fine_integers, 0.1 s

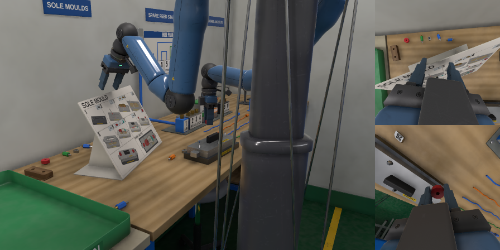R 485 125 111, 0 0 -100, 98 22 0, 31. L 329 529 295, 28 40 -87, 70 -71 -10, 52. Base. Camera -899 239 477, 96 -1 -27, -1 -100 1
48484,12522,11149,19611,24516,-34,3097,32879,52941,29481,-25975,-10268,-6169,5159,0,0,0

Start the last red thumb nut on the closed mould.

48490,12541,11149,19616,24512,-70,1555,31447,58289,28423,-25886,-11788,-5490,5159,-3,-8,0
